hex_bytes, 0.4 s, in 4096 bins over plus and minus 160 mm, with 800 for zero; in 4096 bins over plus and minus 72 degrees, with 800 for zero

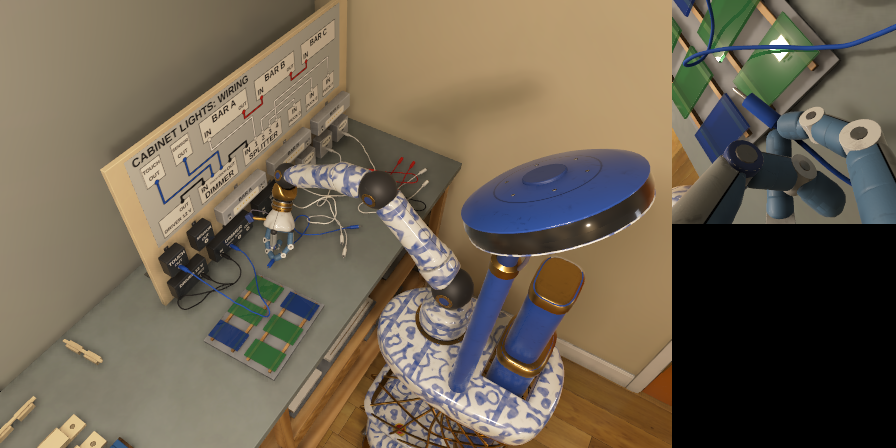R -190 1272 970, -18 82 -55, 26 58 77, 12, tips 0 28 100, 6 0 142, -7 0 142. Base. Camera 1360, 0 76 65, 100 0 0

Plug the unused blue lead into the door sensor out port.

8027B9816800800800E9B800800800800800800800800800800800800
